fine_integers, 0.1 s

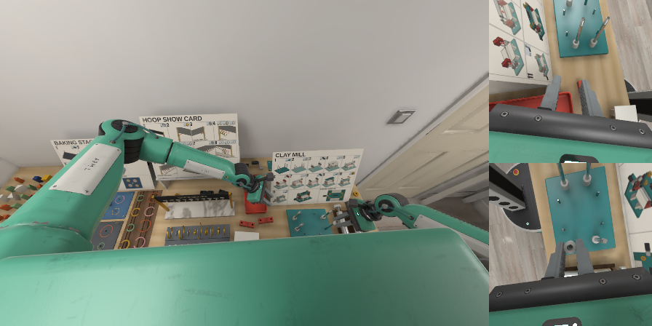R 295 -409 136, 1 41 -91, 100 -4 -1, 17. L 404 -135 153, -18 -60 -78, -95 30 -1, 30. Base. Camera 127 -8 837, 58 -4 -82, -6 -100 0
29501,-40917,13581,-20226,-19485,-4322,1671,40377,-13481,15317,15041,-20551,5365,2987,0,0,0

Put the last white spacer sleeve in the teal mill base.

29428,-40890,12166,-20223,-19485,-4314,0,40369,-13487,15317,15044,-20550,5364,2987,16,-16,-2
